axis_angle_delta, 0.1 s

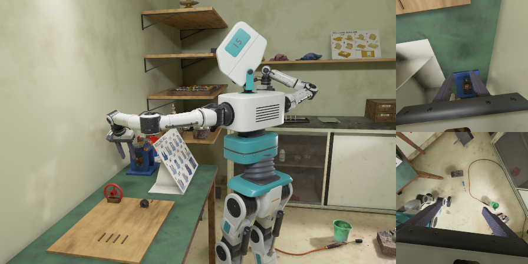R 300 -400 339, 0 0 -100, 0 -100 0, 128. L 451 520 168, 27 -31 -91, 72 69 -2, 48. Base. Camera -958 1050 659, 79 -56 -24, -58 -81 -2

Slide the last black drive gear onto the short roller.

right position: 0.0 0.0 0.0
left position: -5.0 3.1 1.2; rotation: -0.20 0.90 -0.38 0.4; gripper: 5.1
base: 0.0 0.0 0.0
